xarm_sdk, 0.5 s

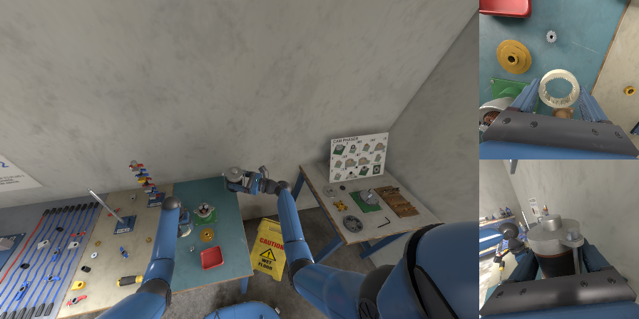R 616 -85 308, 49 86 -9, 87 -50 0, 75. L 534 197 74, 0 0 -100, 0 100 0, 71. Base. Camera 113 -15 939, 70 -13 -70, -18 -98 0
right.set_servo_cartesian([616.0, -85.0, 307.8, 179.3, -85.0, 61.0])
right.set_gripper_position(680)
left.set_servo_cartesian([533.5, 197.4, 73.7, -179.9, -0.2, -179.8])
left.set_gripper_position(638)
base.move(0.0, 0.0, 0.0)

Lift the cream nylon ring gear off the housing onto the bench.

right.set_servo_cartesian([614.8, -84.9, 310.8, 178.3, -85.4, 62.0])
right.set_gripper_position(589)
left.set_servo_cartesian([522.3, 209.8, 21.6, -180.0, -0.1, -179.8])
left.set_gripper_position(550)
base.move(0.0, -0.1, 0.0)
